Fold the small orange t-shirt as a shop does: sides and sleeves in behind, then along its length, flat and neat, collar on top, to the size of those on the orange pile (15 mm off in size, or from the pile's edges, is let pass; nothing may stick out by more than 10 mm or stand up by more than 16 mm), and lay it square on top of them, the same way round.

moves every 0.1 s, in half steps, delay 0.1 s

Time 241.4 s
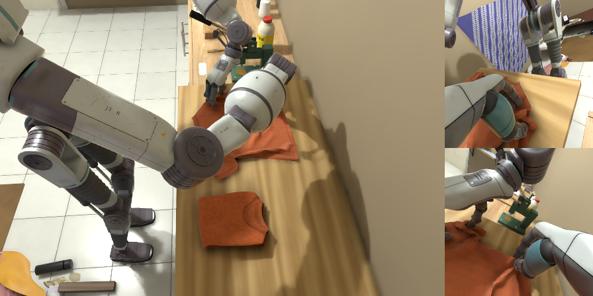C553 R539716476501600500510500599000t521553651i531568654m506566653e480647354 L492725484497600498550503587044t521474653i530410655m506410654e443612571

hold
hold
L498504500
L498508500
L500512500
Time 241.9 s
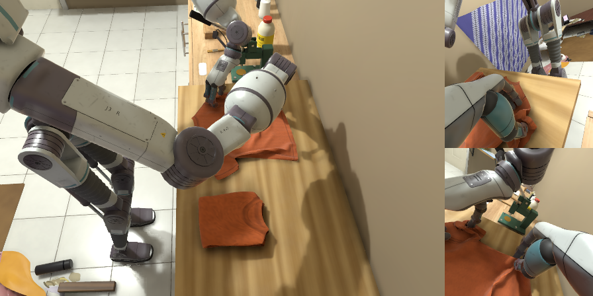C553 R539716476501600500510500599000t521553651i531568654m506566653e480647354 L492725484497600498550503587044t521474653i530410655m506410654e443613571

L500512500
Lt500501500
L500508500
L500506500
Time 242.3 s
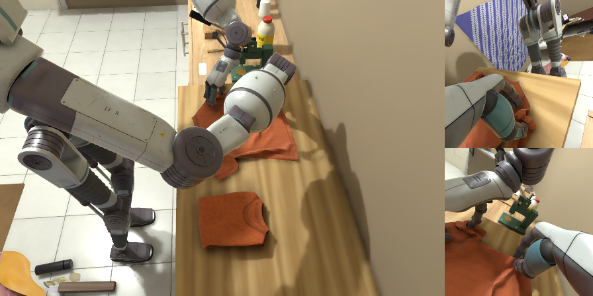C553 R539716476501600500510500599000t521553651i531568654m506566653e480647354 L492726484497600499550502587044t521474653i530410655m506410654e443613571

Lt500500501i500502500m500502500
Lt500498500i500503500m500501500
Lt501489498i500508498m500504499
L500506502t502481496i500512497m500506498
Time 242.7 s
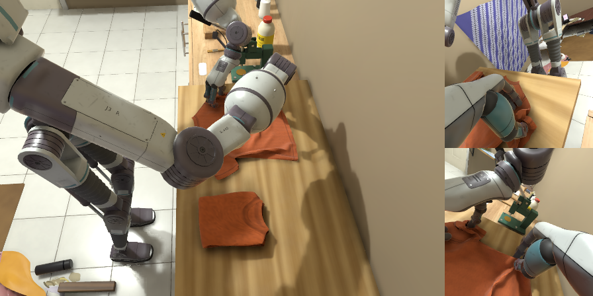C553 R539716476501600500510500599000t521553651i531568654m506566653e480647354 L492726484497600499550502587042t521473653i530412655m506411654e443613571

Lt502480496i500512497m500507498
Lt501486497i500509498m500506499
L500502500t500496500i500504500
L500504500t499503502i500500501m500502501
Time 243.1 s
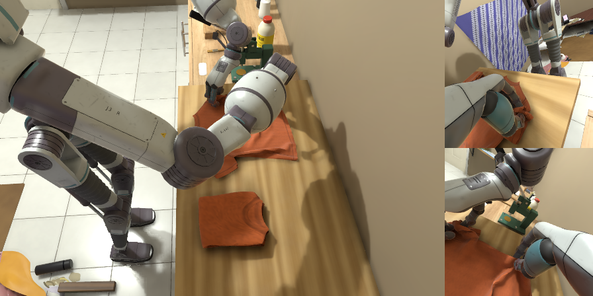C553 R539716476501600500510500599000t521553651i531568654m506566653e480647354 L492726485497600498550503587011t523453649i530425651m506419652e443613571

Lt499505502i500498501
L500506500t499505502i500498501m500501501
Lt499505502
Lt499506502i500498501m500500501
Lt499506502i500498501
Lt499508502i500497501m500498501
